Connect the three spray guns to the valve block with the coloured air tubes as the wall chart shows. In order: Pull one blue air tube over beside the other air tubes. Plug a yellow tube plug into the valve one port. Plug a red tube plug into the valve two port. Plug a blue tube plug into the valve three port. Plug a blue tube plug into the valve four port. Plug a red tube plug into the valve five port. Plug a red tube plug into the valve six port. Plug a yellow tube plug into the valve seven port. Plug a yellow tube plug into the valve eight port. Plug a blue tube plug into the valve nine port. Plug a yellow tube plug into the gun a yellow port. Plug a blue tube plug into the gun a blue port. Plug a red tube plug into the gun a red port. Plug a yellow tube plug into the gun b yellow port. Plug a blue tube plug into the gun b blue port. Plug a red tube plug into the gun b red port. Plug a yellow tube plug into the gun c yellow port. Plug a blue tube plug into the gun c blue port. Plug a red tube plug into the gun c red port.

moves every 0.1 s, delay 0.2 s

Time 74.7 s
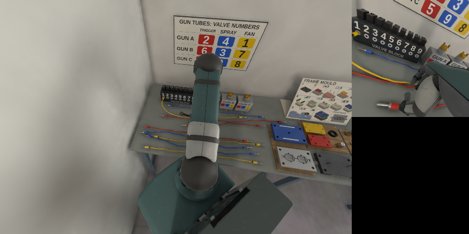C555 R522724398480598507543503590012t517528606i517566608m506543574e524586360 E463555

hold
hold
R500500500500500500500
R499500500
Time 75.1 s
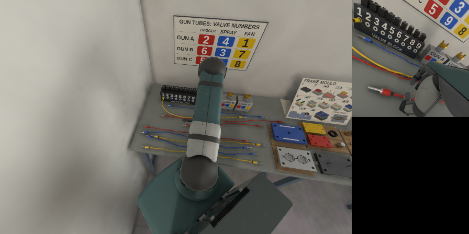C555 R526727395484599506541501591012t517528606i517566608m506543574e526588360 E463555

R494503500500498500500
R488508501501497500500
R482512501501496500500
R480514501500495500500
R482516501500496500500
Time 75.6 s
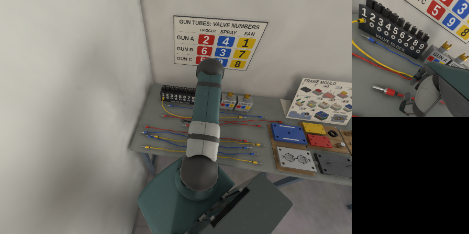C555 R522730395484598507537500593012t517528606i517566608m506543574e523591362 E463555

R485518500501497500500
R491517500
R496514500500499500500
R499508500
